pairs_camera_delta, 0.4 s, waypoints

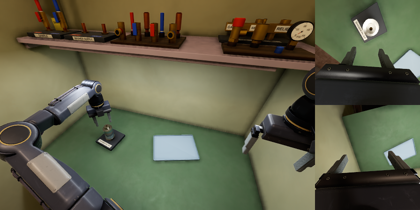R 308 141 352, 0 80 60, -91 -25 33, 110. L -307 96 740, 0 79 61, 88 -29 38, 60. Base. Camera 740, 0 -80 -60

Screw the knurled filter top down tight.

done
